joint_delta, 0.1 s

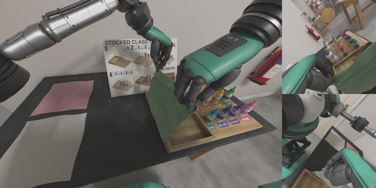R joints 124 77 -76 131 136 -83 -32, 305 -158 239, 1 -5 -100, -9 99 -5, 0, tips 16 40 123, 21 55 125, 4 55 124, -13 50 122, -28 52 109. L joints 110 9 -74 72 106 -70 -22, 521 -145 225, 1 -7 -100, -9 99 -7, 0, tips 15 -40 123, 22 -53 126, 4 -52 125, -13 -47 122, -27 -49 109. Torso joints 174. Base. Head -9 31. Camera 183 -14 400, 71 -13 -69, -15 -99 3

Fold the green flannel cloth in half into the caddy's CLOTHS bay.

R495535503501497468471500t501513495i499491497m500497499r500500500l500500500 L499474485479504533497501t502486495i498510496m501503498r500500500l500500500 B500500500
